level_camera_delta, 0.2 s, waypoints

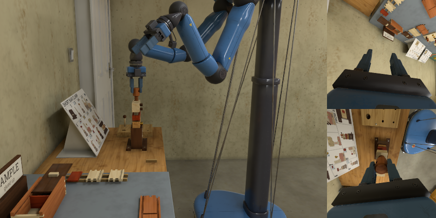R -141 251 1506, -1 100 -1, 96 1 29, 33. L -87 33 1098, -65 64 -41, 53 -1 -85, 52. Base. Camera 540, 0 23 97, 100 0 0

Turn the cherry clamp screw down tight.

R500500500499557500487 L500500500 B500500500
